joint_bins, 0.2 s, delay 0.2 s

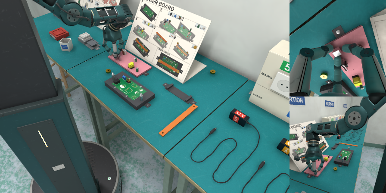R joints 72 33 46 33 -103 55, 266 -382 28, 0 1 -100, -59 -81 -1, 25, tips 0 -21 152, 18 10 153, -18 10 152. Torso joints 828. Base. Camera -781 -198 754, 67 -22 -71, -33 -94 -2

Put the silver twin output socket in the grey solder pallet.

128 127 129 128 127 128 26 128 130 128 126 127 128 129 127 128 128 128 128 128
